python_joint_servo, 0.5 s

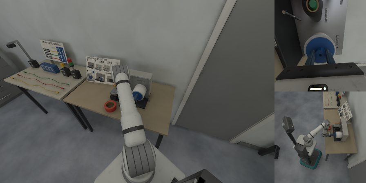R joints 31 66 127 -145 101 96, 440 -376 135, 41 -91 0, 2 1 100, 34. Torso joints 607. Base. Head -46 44. Camera -18 91 842, 50 -52 -70, -72 -69 0
arm.servo_j([0.541, 1.155, 2.212, -2.522, 1.760, 1.676])
arm.gripper.move(0.034)
torso.move(0.607)
base.move(0.000, 0.000, 0.000)
head.move(-0.804, 0.769)

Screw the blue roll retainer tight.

arm.servo_j([0.545, 1.158, 2.214, -2.514, 1.766, 2.154])
arm.gripper.move(0.030)
